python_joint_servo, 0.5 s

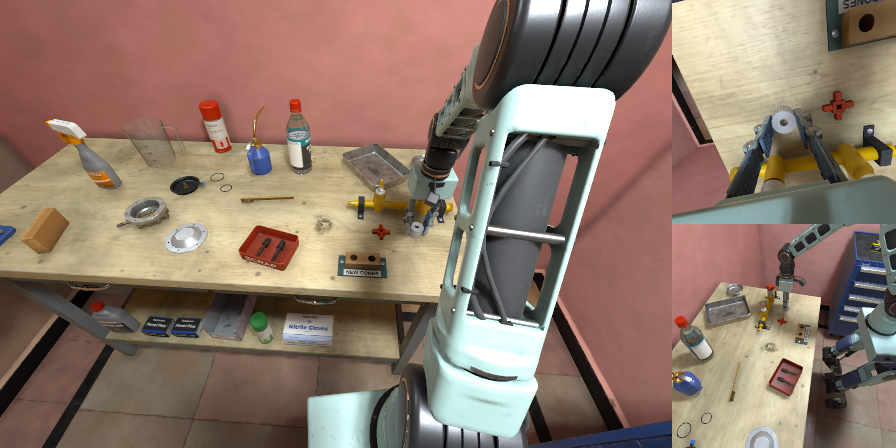R joints 16 28 -2 105 1 47 -14, 487 -143 38, 0 0 -100, 9 100 0, 36. Torso joints 354. Camera 0 128 590, 68 -6 -73, -9 -100 0
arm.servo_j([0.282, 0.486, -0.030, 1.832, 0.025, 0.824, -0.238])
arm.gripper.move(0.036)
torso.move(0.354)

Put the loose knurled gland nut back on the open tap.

arm.servo_j([0.423, 0.398, 0.170, 1.736, -0.074, 1.015, -1.038])
arm.gripper.move(0.026)
